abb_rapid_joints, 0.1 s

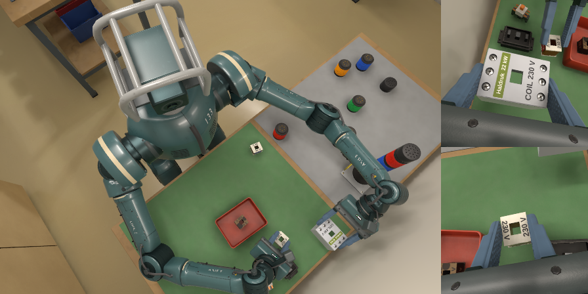R joints 67 19 -52 77 -85 82 -49, 525 16 84, -9 70 -71, 99 13 1, 33. L joints 77 28 -48 58 -78 92 -62, 599 135 142, 0 -72 -69, -100 0 -1, 76. Torso joints 262. Base. Camera 409 -117 1006, -25 19 -95, 64 77 -2
T_ROB_R: MoveAbsJ [67.0,19.0,-51.9,76.6,-85.4,82.3,-49.0], vmax, fine, tool0;
T_ROB_R: g_MoveTo 32.9;
T_ROB_L: MoveAbsJ [76.9,28.1,-48.4,57.8,-77.9,92.0,-61.6], vmax, fine, tool0;
T_ROB_L: g_MoveTo 75.8;
Set_torso [261.7];
Set_base [0.0,0.0,0.0];

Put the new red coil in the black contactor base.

T_ROB_R: MoveAbsJ [68.3,21.6,-50.4,69.9,-84.7,83.4,-53.8], vmax, fine, tool0;
T_ROB_R: g_MoveTo 0.0;
T_ROB_L: MoveAbsJ [76.9,28.2,-48.4,57.9,-77.8,92.1,-61.6], vmax, fine, tool0;
T_ROB_L: g_MoveTo 65.8;
